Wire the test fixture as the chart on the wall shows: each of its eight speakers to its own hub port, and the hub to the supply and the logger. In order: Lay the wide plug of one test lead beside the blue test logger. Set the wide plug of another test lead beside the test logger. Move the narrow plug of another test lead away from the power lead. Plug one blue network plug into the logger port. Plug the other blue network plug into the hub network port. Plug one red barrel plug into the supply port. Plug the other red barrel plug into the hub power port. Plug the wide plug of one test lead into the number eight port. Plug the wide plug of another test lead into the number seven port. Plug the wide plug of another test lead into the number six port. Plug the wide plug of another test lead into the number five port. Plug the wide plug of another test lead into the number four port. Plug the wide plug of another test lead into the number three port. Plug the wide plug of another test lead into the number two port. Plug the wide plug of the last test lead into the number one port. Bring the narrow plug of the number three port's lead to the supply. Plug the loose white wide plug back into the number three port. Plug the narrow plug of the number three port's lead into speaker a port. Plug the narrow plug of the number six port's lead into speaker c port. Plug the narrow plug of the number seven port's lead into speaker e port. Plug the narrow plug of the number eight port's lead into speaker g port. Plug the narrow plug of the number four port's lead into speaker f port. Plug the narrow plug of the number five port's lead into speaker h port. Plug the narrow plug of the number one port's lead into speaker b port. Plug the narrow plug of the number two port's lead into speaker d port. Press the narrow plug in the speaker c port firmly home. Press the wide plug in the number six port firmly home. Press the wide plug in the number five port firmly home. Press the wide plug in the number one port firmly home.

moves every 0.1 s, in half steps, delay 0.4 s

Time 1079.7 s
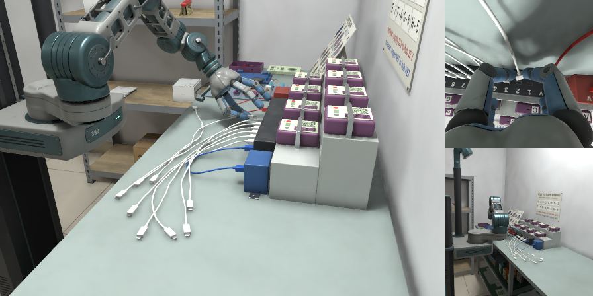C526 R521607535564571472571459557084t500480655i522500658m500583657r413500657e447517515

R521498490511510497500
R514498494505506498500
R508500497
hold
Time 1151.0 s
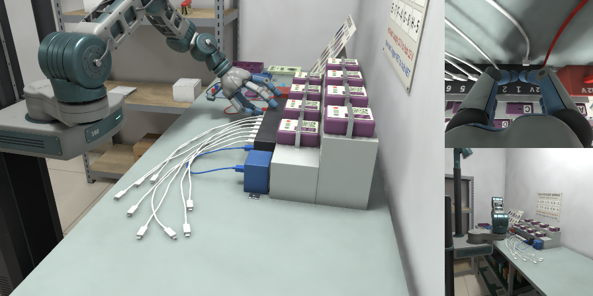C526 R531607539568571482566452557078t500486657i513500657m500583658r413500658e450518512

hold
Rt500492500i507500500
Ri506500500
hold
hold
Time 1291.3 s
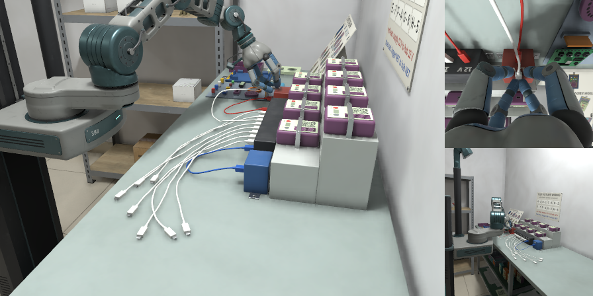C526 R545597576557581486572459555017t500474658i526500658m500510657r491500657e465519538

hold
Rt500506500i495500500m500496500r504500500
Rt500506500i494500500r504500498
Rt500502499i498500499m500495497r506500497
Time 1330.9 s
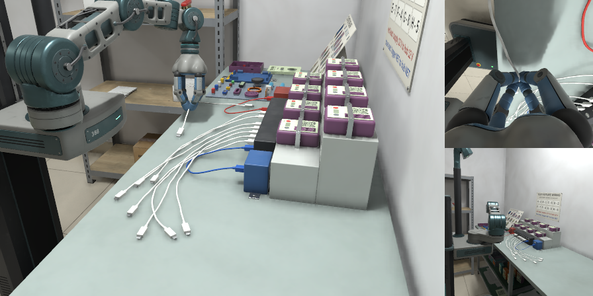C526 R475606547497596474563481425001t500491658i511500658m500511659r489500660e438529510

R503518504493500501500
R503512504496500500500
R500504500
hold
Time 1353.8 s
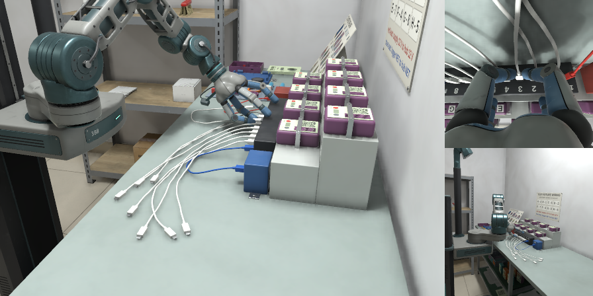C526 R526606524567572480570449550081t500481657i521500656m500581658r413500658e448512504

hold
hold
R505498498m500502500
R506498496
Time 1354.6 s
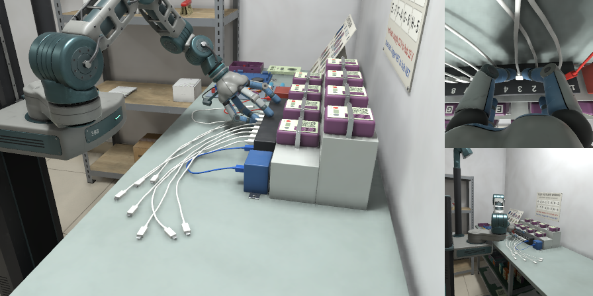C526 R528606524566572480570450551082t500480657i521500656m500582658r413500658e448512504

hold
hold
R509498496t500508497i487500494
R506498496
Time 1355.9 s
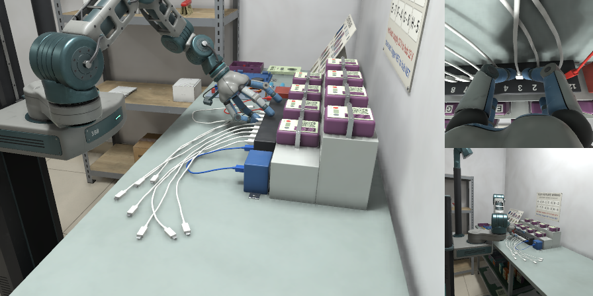C526 R528606524567572480570449550084t500480657i521500657m500583658r413500658e448512504

Rt500494501i503500500
Rt500492502
Rt500491503i504500501
Ri506500502
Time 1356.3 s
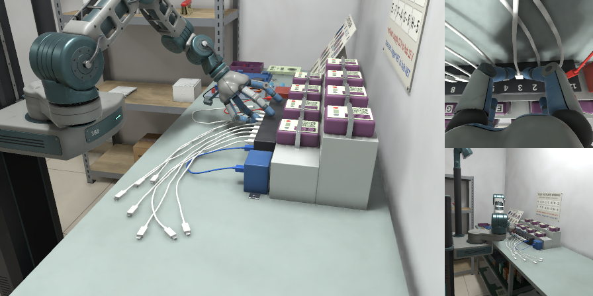C526 R528606524567572480570449550087t500477656i523500656m500583658r413500658e449512504

Rt500497502
Rt500502501i506500502
Rt500505501i506500502
Rt500507499
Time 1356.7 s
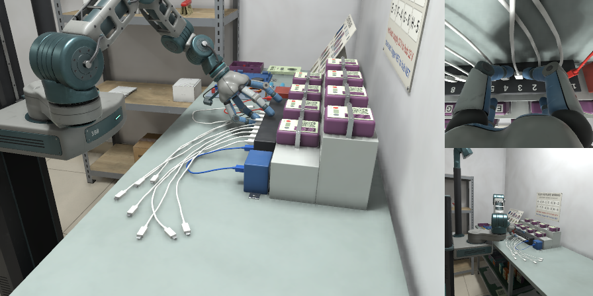C526 R528606524567572480570449550094t500470658i523500655m500583658r413500658e448512504

Rt500508497
Rt500507496i505500503
R500500500t500503496
R495500504501498498500t500497498i503500502
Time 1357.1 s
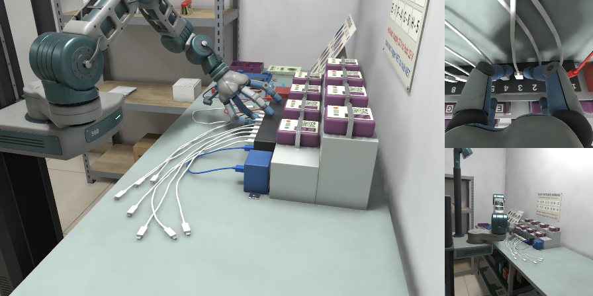C526 R528606524566572479570449550092t500472659i525500656m500583658r413500658e448512504

R490502506500496500500t500491501i501500501
R486502506498494499500t500491503i500500499
R484502505496492498500t500497503i499500499
R487500504496492498500t500501501
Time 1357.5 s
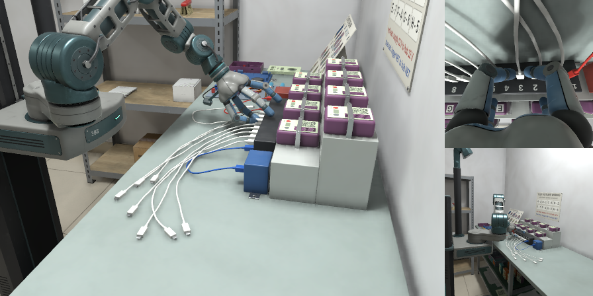C526 R528606524567572479570449550084t500480655i527500658m500583658r413500658e448512504

R492500503498494499500
R495500502t500502500
R497500501
hold
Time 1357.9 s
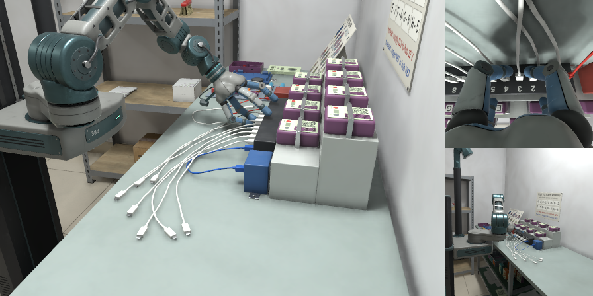C526 R525606525568571482567449555093t500471657i526500657m500583658r413500658e446511504

hold
R500502500
R500504500
R500504500
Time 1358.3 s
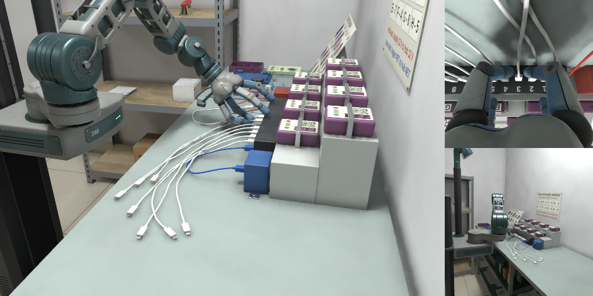C526 R524606525569570483566449556090t500474657i526500657m500583658r413500658e445511504

hold
hold
Rt500510500i493500501
Rt500512500
Rt500510500i493500501
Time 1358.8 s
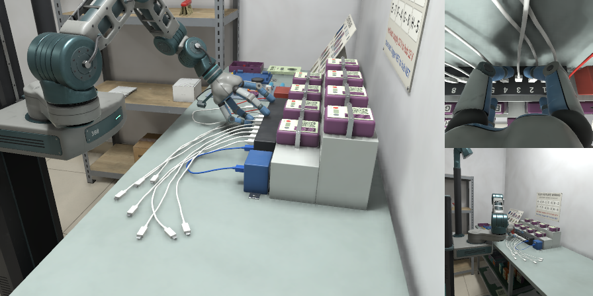C526 R524607525569570483566449556090t500474657i526500657m500583658r413500658e446511504

Ri492500500
hold
hold
Ri495500499
Rt500501499i493500497
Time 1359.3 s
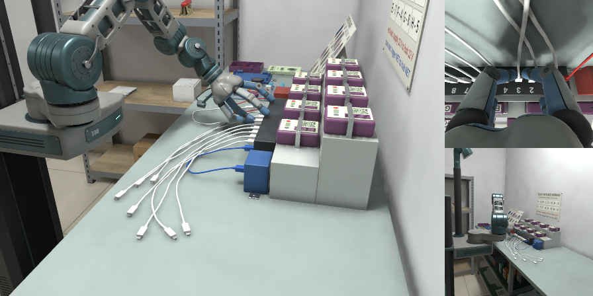C526 R524607525569571483566450556079t500485658i519500658m500583658r413500658e446511504

Rt500502499i491500496
Ri490500495
Rt500502499i490500495
Ri490500494
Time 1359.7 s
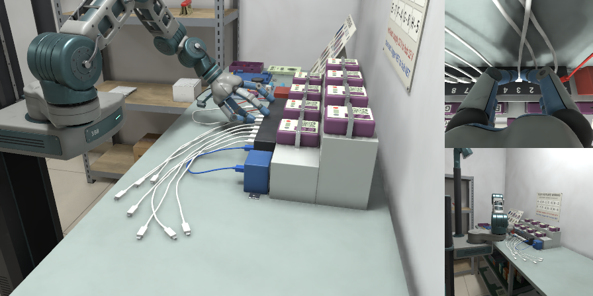C526 R524607525569571483566450556078t500486658i516500659m500583658r413500658e446511504

hold
R503500499
hold
R505498498
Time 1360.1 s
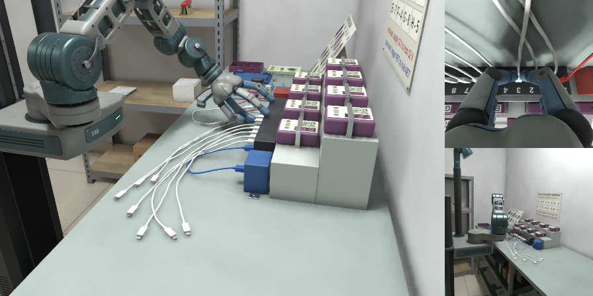C526 R524607525569571483566450556078t500486657i514500658m500583658r413500658e446511504

R511496497
R513496496498500499500
R517498493
R520498492t500502500i501500502
R521498490t500504500i502500503
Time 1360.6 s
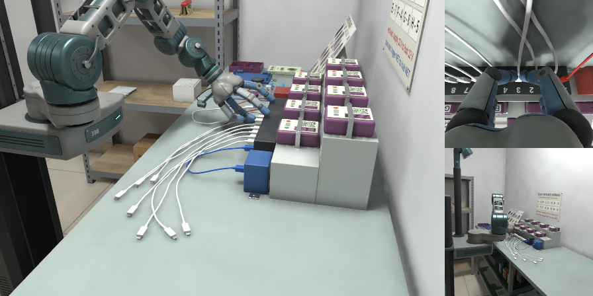C526 R524607525569571483566450556079t500485658i513500657m500583658r413500658e446511504

R521498490t500506499
R516500495t500507498
Rt500508496i499500500
Rt500509494i498500499
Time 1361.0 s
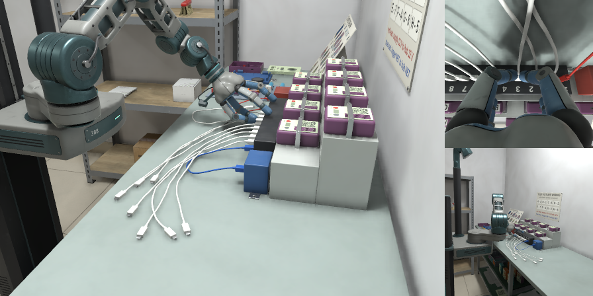C526 R526606525569571483566450557079t500484659i515500658m500583658r413500658e447511504

hold
hold
R513502496
R511502497t500501501i498500499
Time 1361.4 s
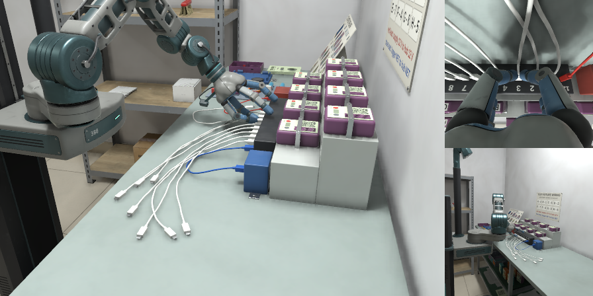C526 R526606525568571483566451557078t500486658i515500659m500583658r413500658e447511504

R505502498i497500498
R503502499t500502501i496500498
R500502500t500504500i494500497
R500502500t500504498i493500497
R500502500t500505497
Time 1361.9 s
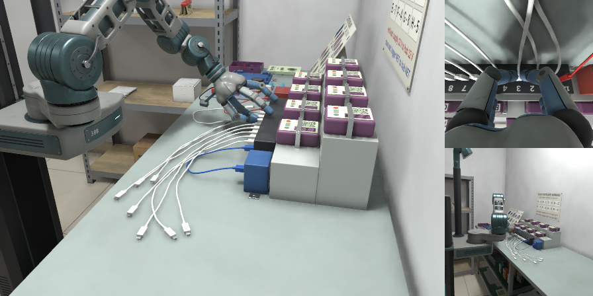C526 R526606525568571483566450557079t500485658i515500658m500583658r413500658e447511504

hold
hold
Rt500489499i507500500
Rt500490498
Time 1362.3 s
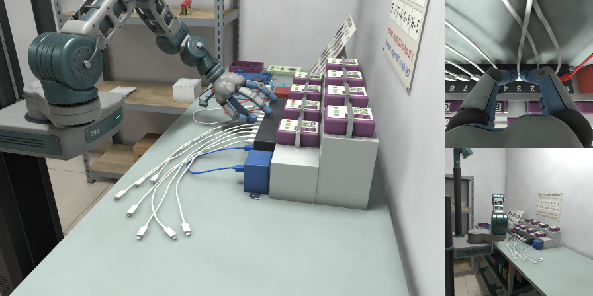C526 R526606525569570482566450556078t500486659i514500658m500583658r413500658e447511504

Rt500490498i507500500
Rt500492500i508500500
Rt500497501i504500500
Rt500501501
hold
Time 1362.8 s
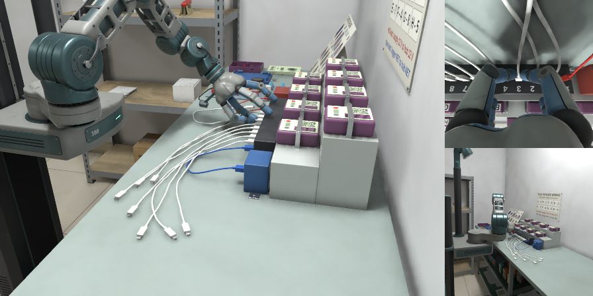C526 R526606525569570482566450557086t500478657i519500657m500583658r413500658e447511504

hold
hold
R499494502
R497488501502500501500
R495478502503500508500
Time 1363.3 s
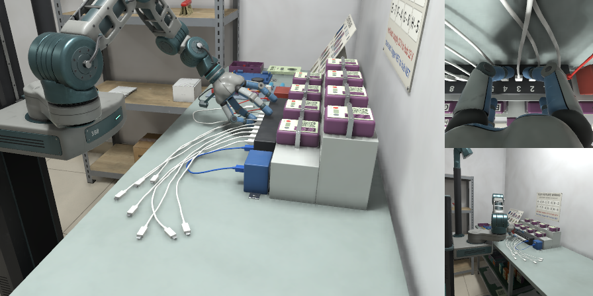C526 R526606525569570482565450557089t500475657i524500657m500583658r413500658e447511504

R498472499503500515500
R505468498508500529500
R511466497510500541500
R515466497512500547500e534482455
R515468497510500546500
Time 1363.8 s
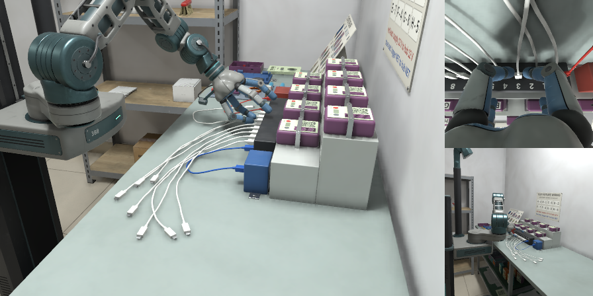C526 R525603525566573483567452556089t500475657i524500657m500583658r413500658e446507501

R513476497509500536500
R510484498508500524500
R505492498503500513500
hold
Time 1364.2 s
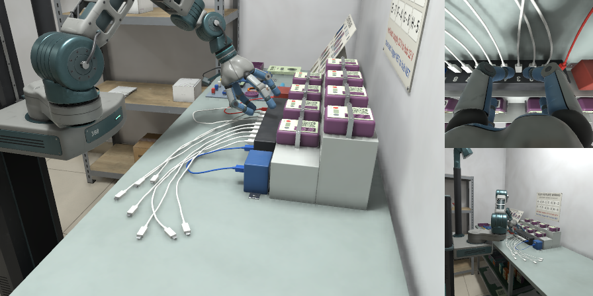C526 R526597525543590489579469553089t500475657i524500657m500583658r413500658e453503492

hold
hold
R496502498500500496500
R494504495497500487500
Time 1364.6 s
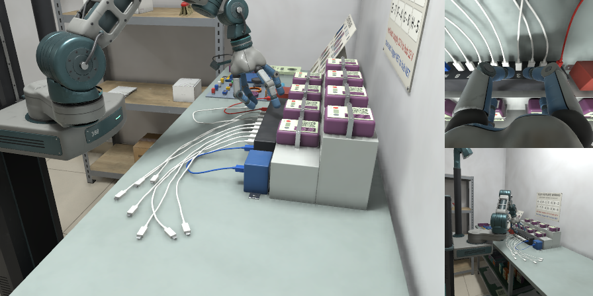C526 R528594524529595492583479552089t500475657i524500657m500583658r413500658e456503491

R488506489496500478500
R483510485493500470500
R481512484491500464500
R481512484490500463500
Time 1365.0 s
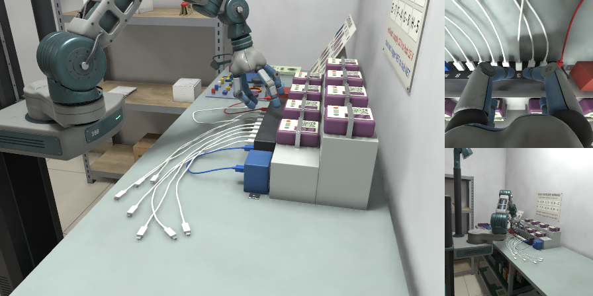C526 R527594524530595492583479552089t500475657i524500657m500583658r413500658e456503491

R481514484491500464500
R483518485492500467500
R490528488494500477500
R497534492494500486500
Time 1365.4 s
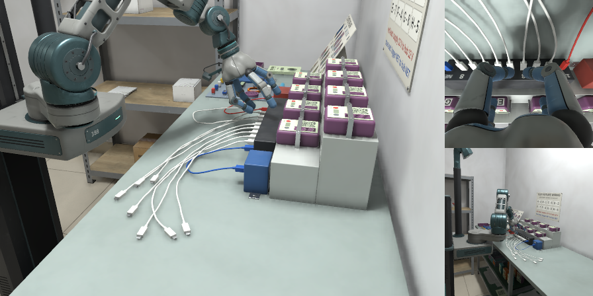C526 R525596521548587488577465554089t500475657i524500657m500583658r413500658e448501491

R502536496
R503530499499500497500
R504522497
R503512499
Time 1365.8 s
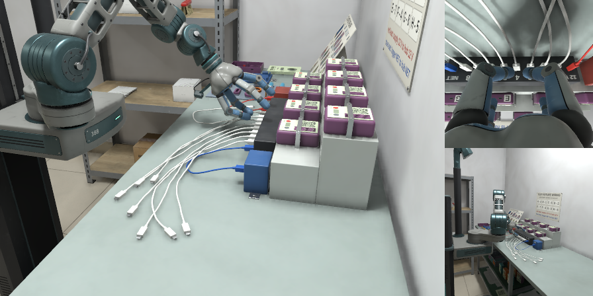C526 R522600518567572483566451556089t500475657i524500657m500583658r413500658e443505497

hold
R500502500
hold
hold
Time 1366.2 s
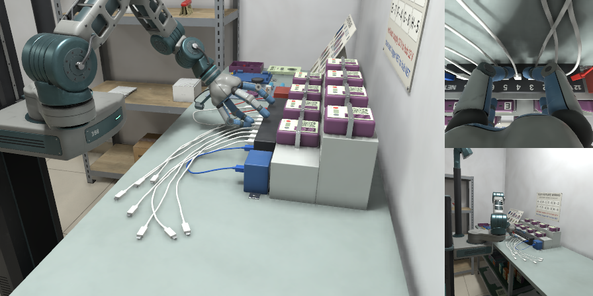C526 R523606518569570483565450557089t500475657i524500657m500583658r413500658e444508500

R500500496
R499500493
hold
hold
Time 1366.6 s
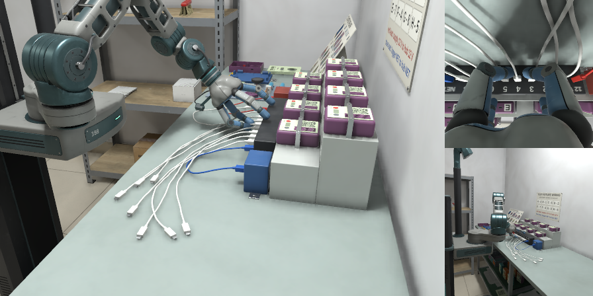C526 R523606518569570483565450557089t500475657i524500657m500583658r413500658e445509500

hold
Rt500511501i493500501
hold
Rt500508500i493500501
